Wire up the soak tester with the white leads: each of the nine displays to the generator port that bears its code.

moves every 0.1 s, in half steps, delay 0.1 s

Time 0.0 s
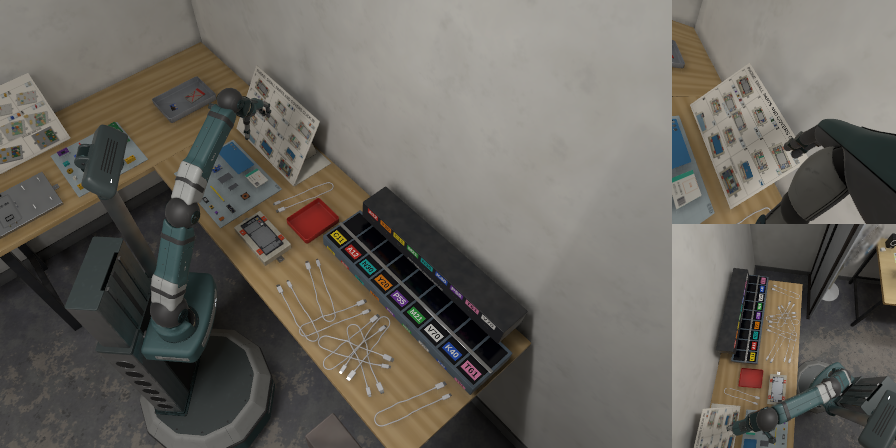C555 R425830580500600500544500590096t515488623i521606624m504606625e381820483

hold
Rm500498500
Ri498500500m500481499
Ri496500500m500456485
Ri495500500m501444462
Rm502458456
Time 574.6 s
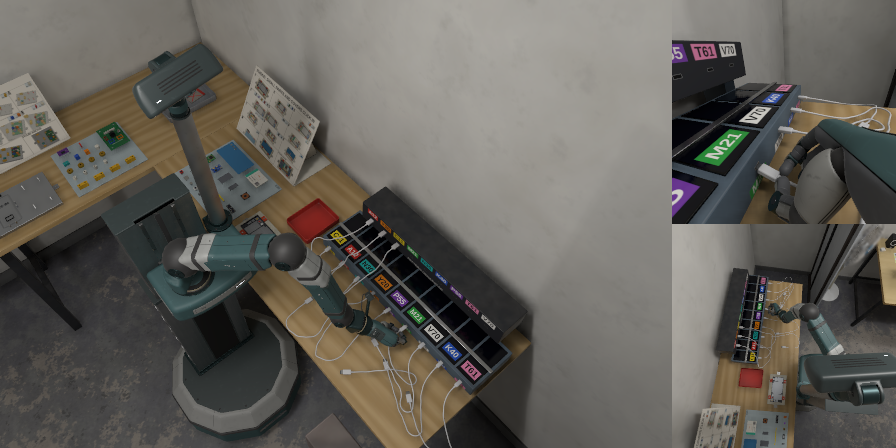C555 R543921431554573541561500420000t516537605i518556609m506544563e461804437

R515492503
R515492506
R516492507499498498500
R516494510
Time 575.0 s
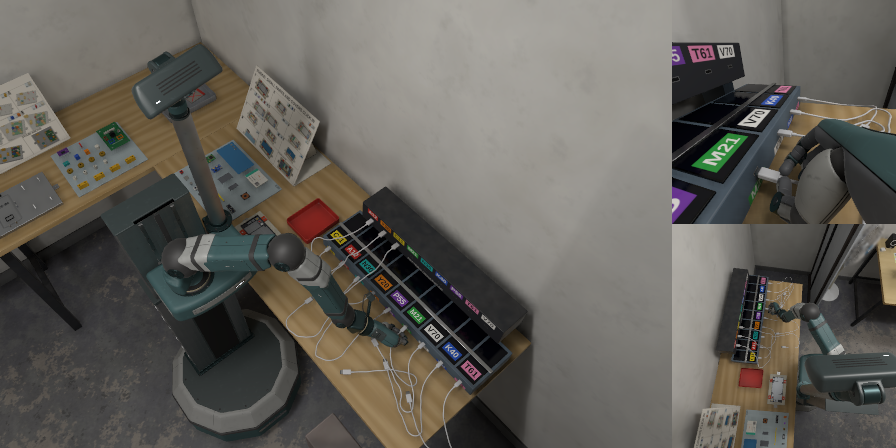C555 R543921430554573541560500420000t515538605i518556609m506544563e461804437

hold
hold
R515498509
hold
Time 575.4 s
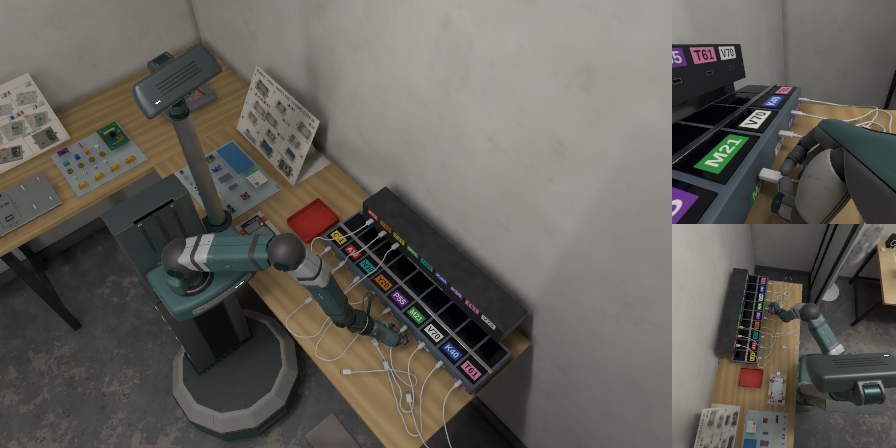C555 R543920431554573541561500421000t514538604i518556609m506544563e461803437

hold
R514496511
hold
R516494513
Rt506517491i505479485
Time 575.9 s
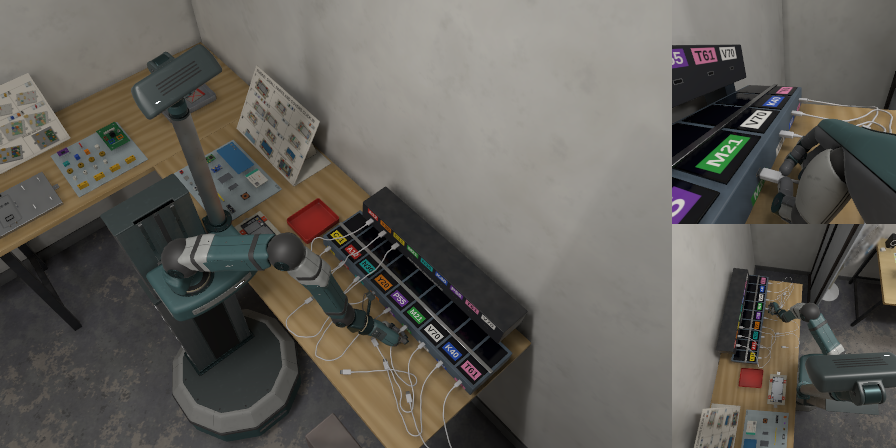C555 R543920431554573542561500421000t514538604i518557609m506544563e461803437

hold
hold
R515498509
hold
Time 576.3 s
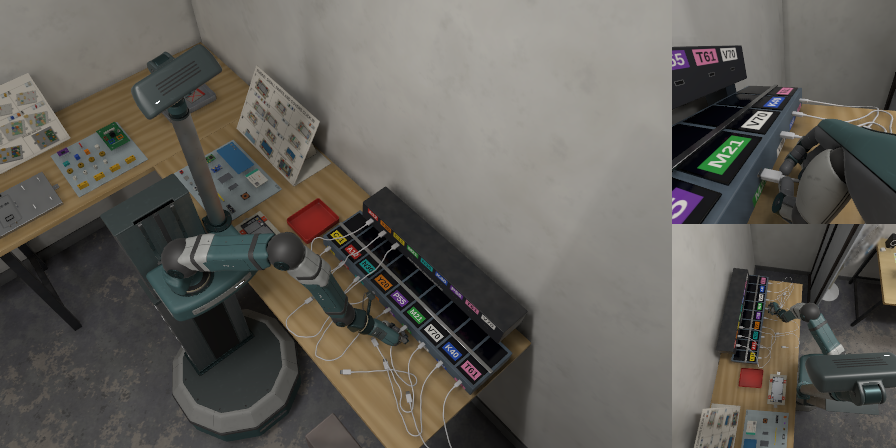C555 R543920431554573542561500421000t513539604i518557610m506544563e461803437

hold
R514500511498498501500
R510500510
R510498510
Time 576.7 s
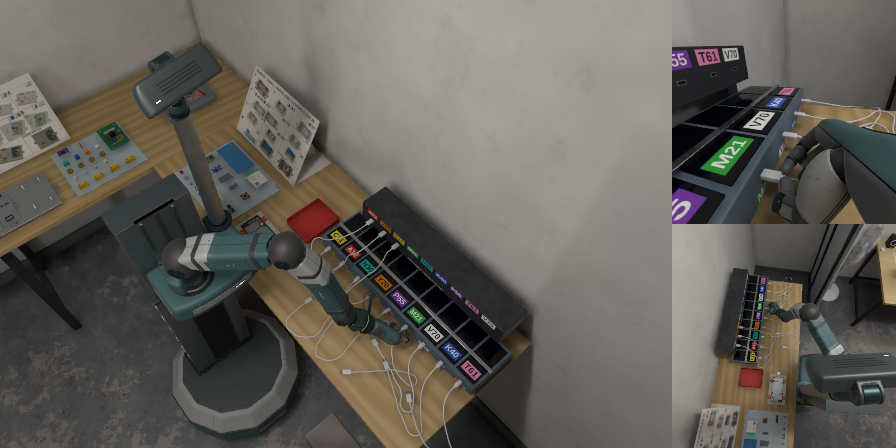C555 R544920432554573542561500421000t514539604i518557610m506544563e461803438

hold
hold
R508498506t506514493i504481487
R505498503t505505498i502491492m500499505
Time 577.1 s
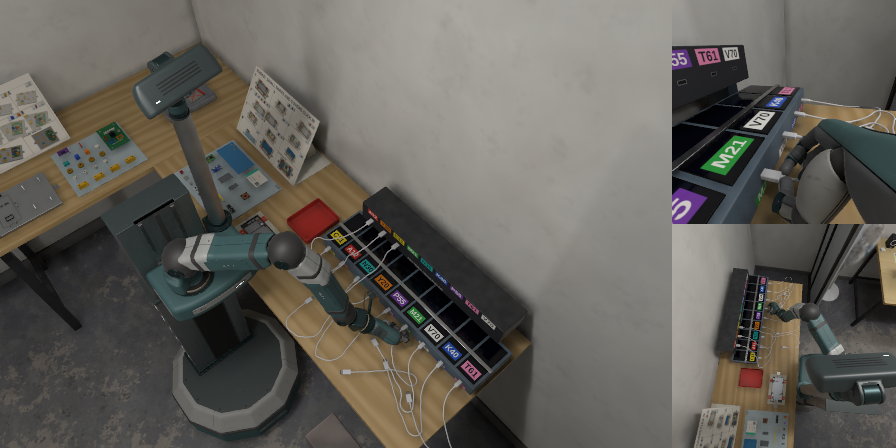C555 R544919432554573542561500421000t514539604i518557610m506544563e461803438

R501500502499500498500t504495503i500503497m500501507
R500500500t504491502i500508498m500501507
Rt504490503i499508499m500500506
R502498499t504488504m500500504
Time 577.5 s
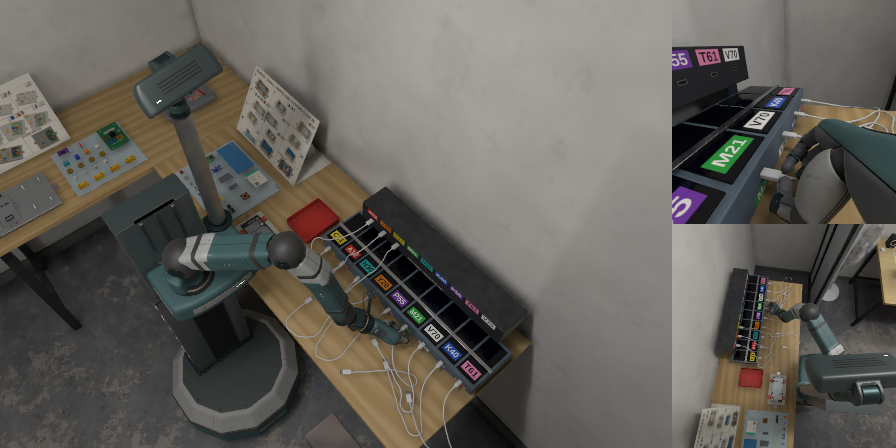C555 R544919432554573542561500421003t516535604i518562607m506545570e461803438

Rt501495502i499502500
Rt500499500m500500502
Rt499502499i500499500m500499502
R499500498
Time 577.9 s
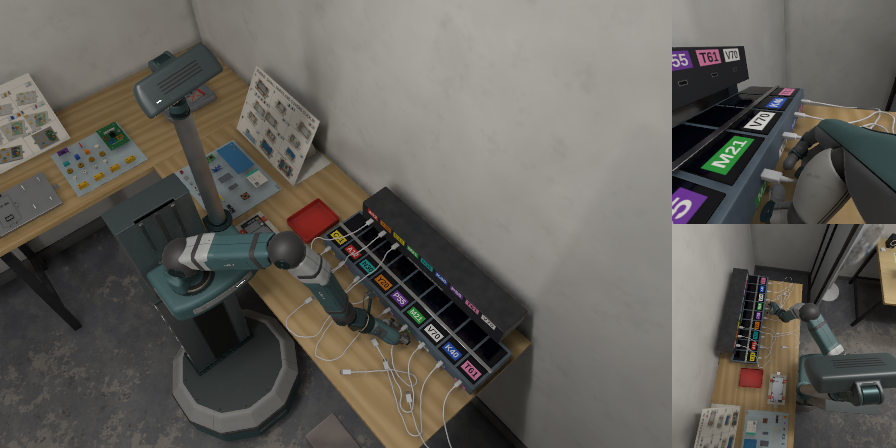C555 R544919432554573542561499421012t518528607i517566608m506544573e461803438

hold
R500500500
R500496500
R498492501
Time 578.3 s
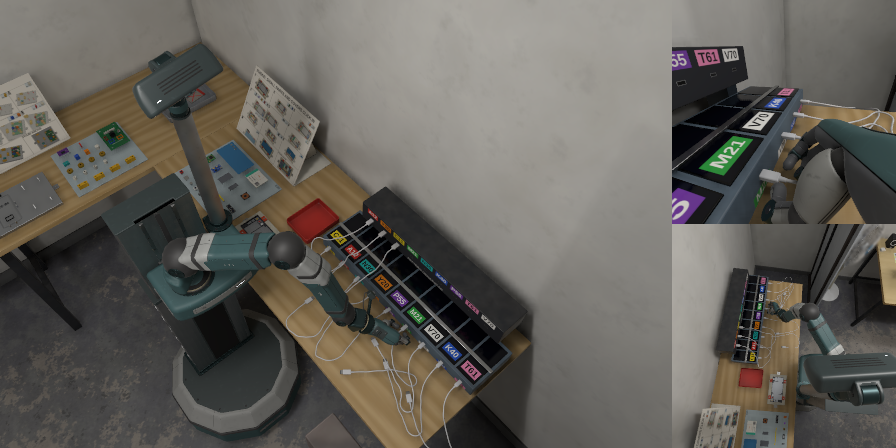C555 R544919432554573541561499421010t518529606i518565607m506543574e461803437

R493482498
R484474500
R473472512
R461482534501496502500
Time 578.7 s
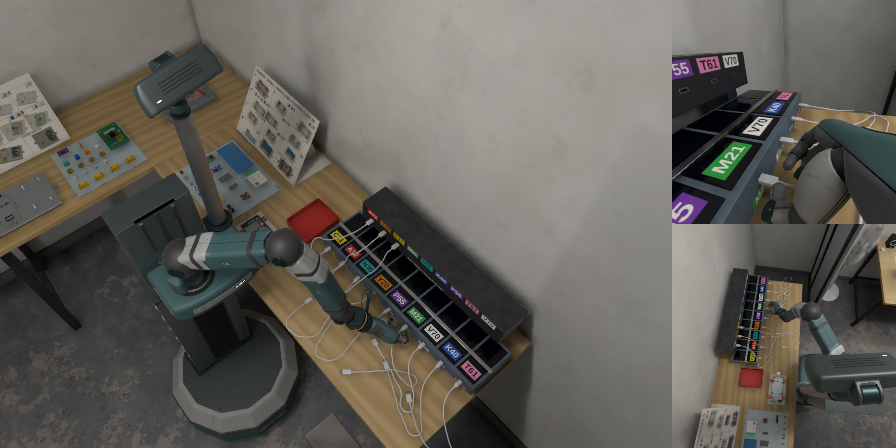C555 R541915432554573541561499421010t518529606i518565607m506543574e459798438

R453496554501492502500
R451510563500490500500
R462518557500490500500
R479526543501492502500
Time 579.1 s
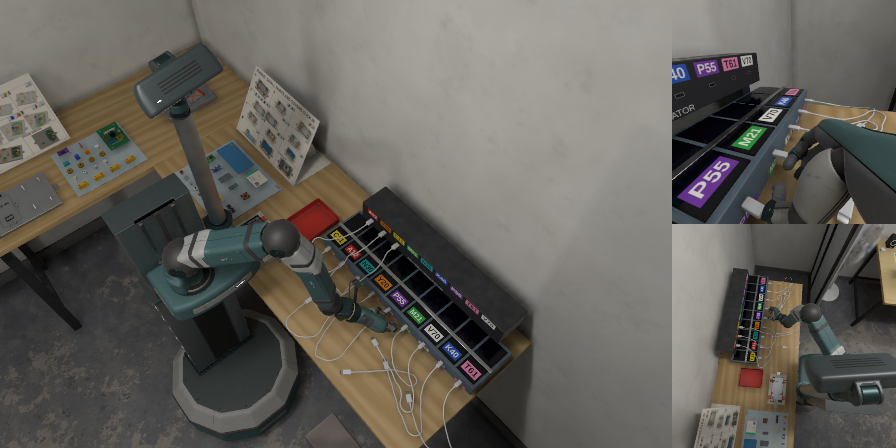C555 R532915442552573544565500424010t518529606i518565607m506543574e458795441

R493524526
R501518514
R502512506
hold
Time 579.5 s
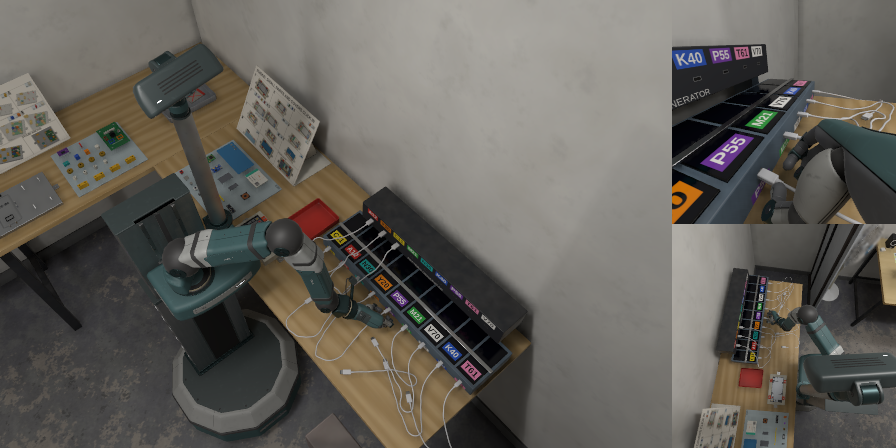C555 R531919447550573546567501426010t518529606i518565607m506543574e460798444

hold
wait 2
R497498503t500504500i501495500
R495498504499498498500
R495498504
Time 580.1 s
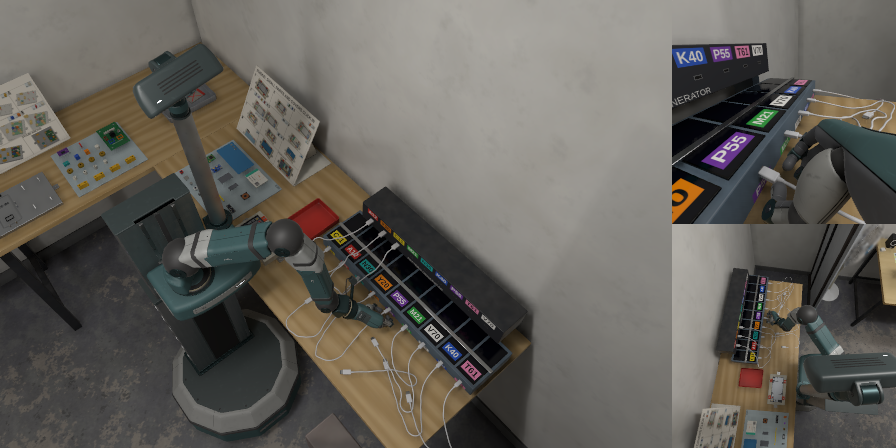C555 R530920447550573546567501426007t518531606i518563608m506543574e460798444

R498500501500500500500t500502500i500495500
Rt500502500i500495500
R500500500t500502500i500495500
Rt500503500i500498500
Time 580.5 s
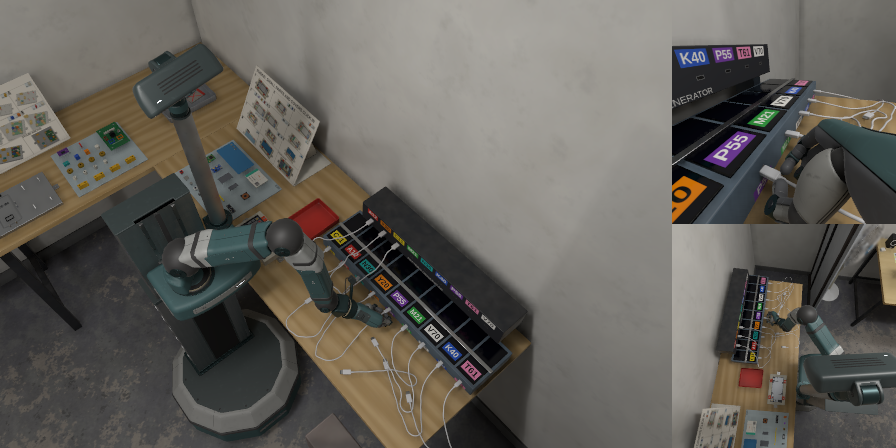C555 R530920447550573546568500426001t518534606i518557608m506543574e460798445

Rt500503500i500501500
Rt500502498i501496498m500500499
Rt501509494i502489493m500500497
Rt502515490i504482489
